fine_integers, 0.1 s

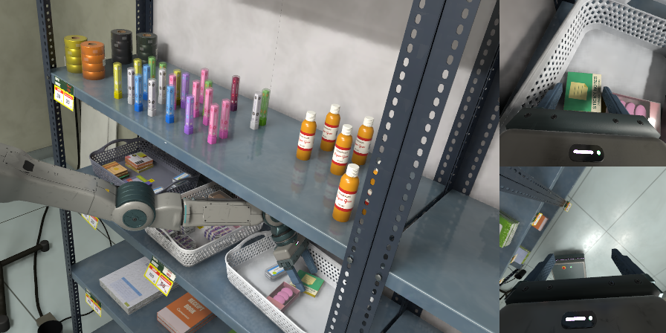R 725 -240 36, 0 0 -100, 0 -100 0, 110. L 917 301 22, 53 -32 -79, -52 -86 0, 78. Camera 621 -659 908, 9 86 -49, 99 -4 11
72529,-23998,3613,31401,-1,-6,11000,91695,30090,2191,27124,-7558,9334,7788

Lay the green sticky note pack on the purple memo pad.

72538,-24003,3588,31405,-1,7,11000,91718,30086,1915,27131,-7566,9340,7788
